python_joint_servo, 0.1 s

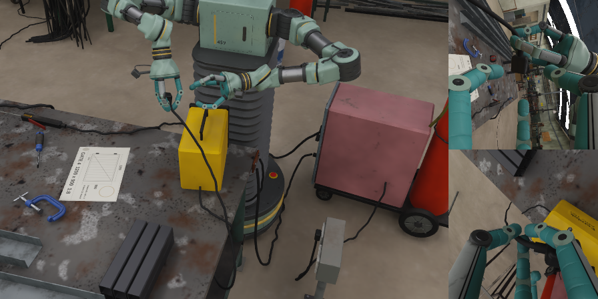R joints 118 26 -105 89 -102 74 37, 617 -66 1142, 42 24 -87, -89 -5 -45, 7, tips 0 -11 147, 9 5 146, -10 6 147. L joints 97 44 -109 130 -15 -40 -36, 519 -5 1146, 60 -80 -1, 27 19 94, 62, tips 0 39 146, 34 -19 146, -34 -19 147. Torso joints 372. Camera 1711 428 2003, -72 -20 -66, -28 96 1
right.servo_j([2.052, 0.450, -1.836, 1.553, -1.781, 1.300, 0.638])
right.gripper.move(0.007)
right.move_thumb(0.000, -0.011, 0.147)
right.move_index(0.009, 0.005, 0.146)
right.move_middle(-0.010, 0.006, 0.147)
left.servo_j([1.691, 0.768, -1.899, 2.264, -0.262, -0.703, -0.628])
left.gripper.move(0.062)
left.move_thumb(0.000, 0.039, 0.146)
left.move_index(0.034, -0.019, 0.146)
left.move_middle(-0.034, -0.019, 0.147)
torso.move(0.372)

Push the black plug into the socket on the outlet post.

right.servo_j([2.068, 0.328, -1.881, 1.308, -1.636, 1.517, 0.394])
right.gripper.move(0.000)
right.move_index(0.010, 0.006, 0.147)
right.move_middle(-0.003, 0.000, 0.143)
left.servo_j([1.488, 0.724, -1.815, 2.134, -0.667, -0.667, -0.597])
left.move_thumb(0.000, 0.039, 0.147)
left.move_index(0.034, -0.018, 0.147)
left.move_middle(-0.033, -0.019, 0.147)
